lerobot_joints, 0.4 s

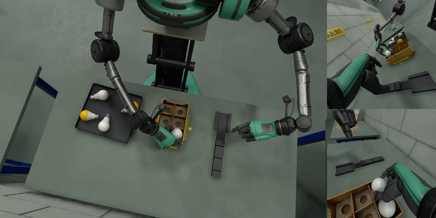R joints 40 12 -50 72 69 -57 -4, 468 98 964, -35 36 -87, 70 72 1, 27, tips 15 17 124, 15 74 125, 6 45 63, -10 43 56, -22 42 51. L joints 8 61 -6 81 121 -80 -88, 413 363 1033, 11 -36 -93, -23 90 -38, 43, tips 15 -7 124, 15 -86 126, 7 -44 74, -10 -40 66, -21 -39 59. Torso joints 418. Base. Camera 651 85 1941, -28 -6 -96, -20 98 -1
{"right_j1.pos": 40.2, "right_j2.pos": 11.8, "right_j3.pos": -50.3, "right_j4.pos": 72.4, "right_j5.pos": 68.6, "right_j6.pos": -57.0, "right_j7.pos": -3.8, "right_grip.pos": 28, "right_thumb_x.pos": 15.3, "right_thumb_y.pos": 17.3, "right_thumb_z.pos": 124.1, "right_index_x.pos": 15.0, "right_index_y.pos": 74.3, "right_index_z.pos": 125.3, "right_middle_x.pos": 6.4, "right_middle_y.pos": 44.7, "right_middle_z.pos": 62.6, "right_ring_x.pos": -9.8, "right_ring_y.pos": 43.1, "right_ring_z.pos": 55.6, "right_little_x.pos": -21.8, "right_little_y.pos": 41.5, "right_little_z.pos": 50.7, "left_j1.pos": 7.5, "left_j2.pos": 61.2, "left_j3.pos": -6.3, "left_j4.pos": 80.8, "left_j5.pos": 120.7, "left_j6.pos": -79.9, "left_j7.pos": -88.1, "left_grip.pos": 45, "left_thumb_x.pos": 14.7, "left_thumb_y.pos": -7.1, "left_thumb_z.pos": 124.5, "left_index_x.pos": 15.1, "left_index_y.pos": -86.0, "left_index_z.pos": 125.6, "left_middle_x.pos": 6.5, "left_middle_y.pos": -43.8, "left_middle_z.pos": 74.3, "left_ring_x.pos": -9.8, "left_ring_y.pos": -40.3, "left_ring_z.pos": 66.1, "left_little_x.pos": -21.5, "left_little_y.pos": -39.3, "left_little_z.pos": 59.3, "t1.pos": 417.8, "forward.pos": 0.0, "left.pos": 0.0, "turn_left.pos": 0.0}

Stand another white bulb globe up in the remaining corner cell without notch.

{"right_j1.pos": 39.9, "right_j2.pos": 11.6, "right_j3.pos": -50.4, "right_j4.pos": 72.0, "right_j5.pos": 68.5, "right_j6.pos": -56.6, "right_j7.pos": -4.2, "right_grip.pos": 12, "right_thumb_x.pos": 16.1, "right_thumb_y.pos": 29.8, "right_thumb_z.pos": 122.2, "right_index_x.pos": 16.2, "right_index_y.pos": 62.5, "right_index_z.pos": 123.4, "right_middle_x.pos": 6.4, "right_middle_y.pos": 44.8, "right_middle_z.pos": 62.6, "right_ring_x.pos": -10.0, "right_ring_y.pos": 43.4, "right_ring_z.pos": 55.4, "right_little_x.pos": -21.3, "right_little_y.pos": 41.0, "right_little_z.pos": 51.0, "left_j1.pos": 7.5, "left_j2.pos": 61.2, "left_j3.pos": -6.3, "left_j4.pos": 80.8, "left_j5.pos": 120.7, "left_j6.pos": -79.9, "left_j7.pos": -88.1, "left_grip.pos": 45, "left_thumb_x.pos": 14.8, "left_thumb_y.pos": -7.1, "left_thumb_z.pos": 124.5, "left_index_x.pos": 14.4, "left_index_y.pos": -86.5, "left_index_z.pos": 125.6, "left_middle_x.pos": 6.5, "left_middle_y.pos": -43.8, "left_middle_z.pos": 74.2, "left_ring_x.pos": -9.8, "left_ring_y.pos": -40.4, "left_ring_z.pos": 66.2, "left_little_x.pos": -21.7, "left_little_y.pos": -39.5, "left_little_z.pos": 58.8, "t1.pos": 417.8, "forward.pos": -0.2, "left.pos": 0.0, "turn_left.pos": 0.0}
